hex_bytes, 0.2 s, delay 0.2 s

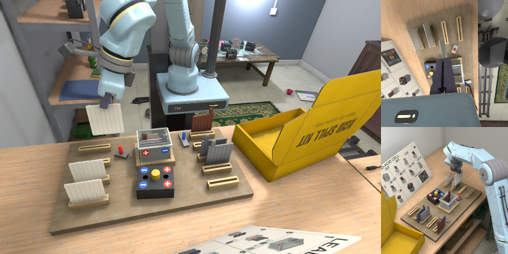R -172 284 418, -34 93 -12, -25 3 97, 2. Camera 513, 5 63 77, 100 -8 0

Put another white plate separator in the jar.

62A7FF757800800800FFF
